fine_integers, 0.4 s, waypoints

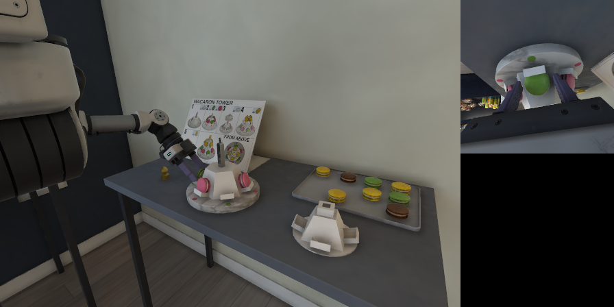R 720 78 912, 3 -64 -77, 100 5 -1, 62. Base. Camera 104 -311 1225, 87 38 -32, 39 -92 -5
72010,7809,91240,17701,18668,-6435,6167,0,0,0

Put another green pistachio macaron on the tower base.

71578,10196,98006,18194,17999,-6041,6167,-26,-10,0
